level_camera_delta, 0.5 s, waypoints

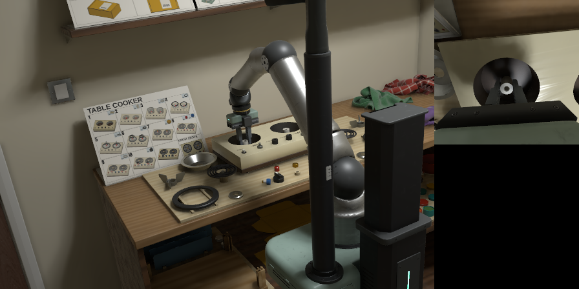R 35 624 1593, 0 100 0, 90 0 43, 25. Base. Camera 690, -4 36 93, 99 11 0

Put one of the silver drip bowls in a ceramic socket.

R500491500500499500513
